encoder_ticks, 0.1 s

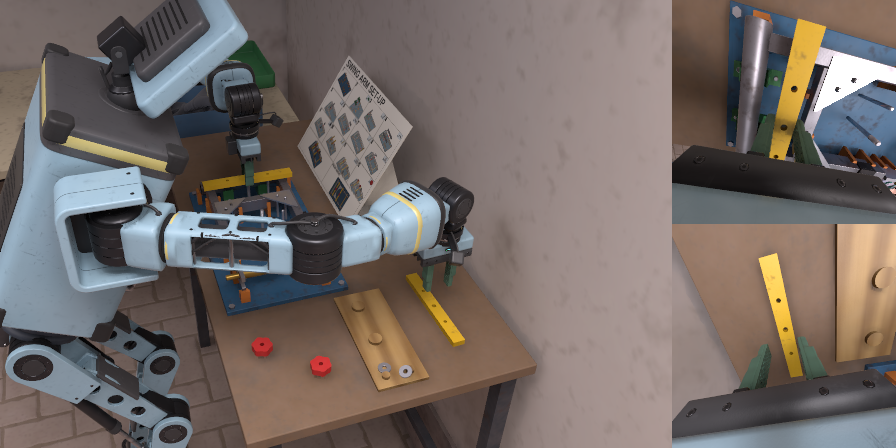R joints 117 30 -94 52 -87 86 109, 666 -302 74, 0 1 -100, -100 -4 0, 38. L joints 109 45 -80 131 88 -96 86, 372 166 101, -1 0 -100, 1 -100 0, 26. Torso joints 396. Base. Camera 96 -1270 1036, 27 76 -60, 95 -32 2
3379,2386,976,2635,1057,3025,3293,38,3290,2564,1133,3542,3052,951,3024,26,396,0,0,2048

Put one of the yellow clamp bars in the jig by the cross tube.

3379,2386,976,2636,1057,3024,3293,38,3285,2564,1129,3542,3044,954,3023,0,396,0,0,2048
